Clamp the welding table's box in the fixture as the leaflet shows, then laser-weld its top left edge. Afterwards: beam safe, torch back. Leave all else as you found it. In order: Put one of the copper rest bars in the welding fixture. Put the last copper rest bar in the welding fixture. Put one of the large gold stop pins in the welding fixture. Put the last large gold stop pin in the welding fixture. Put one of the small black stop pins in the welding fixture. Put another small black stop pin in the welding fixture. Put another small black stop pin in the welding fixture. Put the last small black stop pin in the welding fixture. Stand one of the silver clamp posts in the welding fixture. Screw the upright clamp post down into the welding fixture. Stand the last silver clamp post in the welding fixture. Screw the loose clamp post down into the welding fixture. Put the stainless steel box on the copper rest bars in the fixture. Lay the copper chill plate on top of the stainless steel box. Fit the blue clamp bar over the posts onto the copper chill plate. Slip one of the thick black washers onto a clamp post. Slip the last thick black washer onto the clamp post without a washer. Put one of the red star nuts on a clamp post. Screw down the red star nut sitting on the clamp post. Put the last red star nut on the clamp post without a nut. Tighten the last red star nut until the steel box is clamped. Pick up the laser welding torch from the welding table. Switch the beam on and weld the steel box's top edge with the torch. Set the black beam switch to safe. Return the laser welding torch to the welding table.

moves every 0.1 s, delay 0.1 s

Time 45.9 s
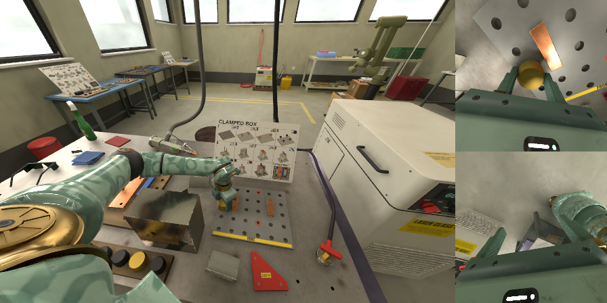C536 R625594203500600500415500448110e596517140 L494649348501600501558500419053e426574331 E533537

hold
L499503500499500501511
hold
L500501500
L500497499
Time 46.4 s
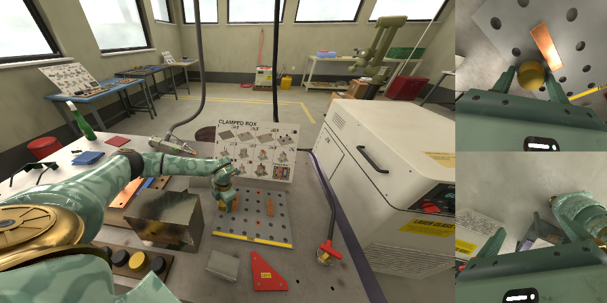C537 R624594203499600500415500448110e596516140 L494650348500600500558500419064e427575330 E533537

L500485499
L499471500
L499460500
L499458500
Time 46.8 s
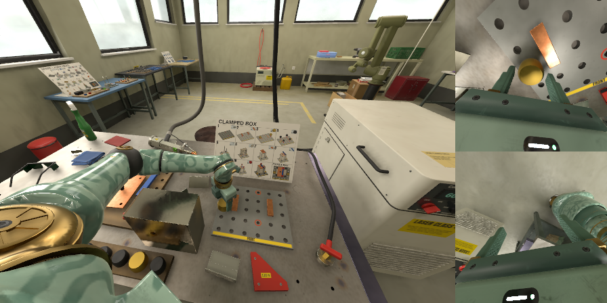C537 R624594203500600500415500448110e596516140 L494641348500600500558500419064e425570332 E533537

L500463500
L500471500
L500484500
hold
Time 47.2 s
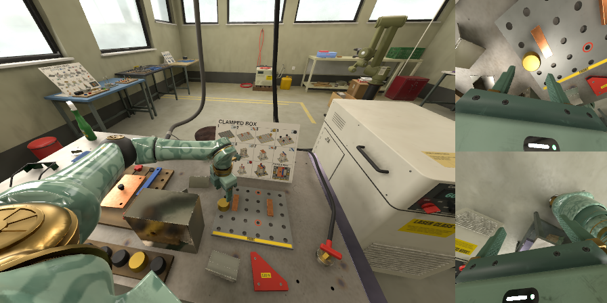C536 R624594203500600500415500448110e596517140 L494627348500600500558500419064e424564333 E533537

hold
hold
B501497502
B503490507
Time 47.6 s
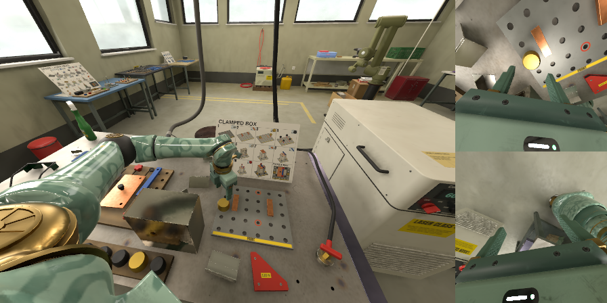C537 R625594203500600500415500448110e596516140 L494627348500600500558500419064e424564333 E533537

B507479513
B511468520
B514458526
B517450532
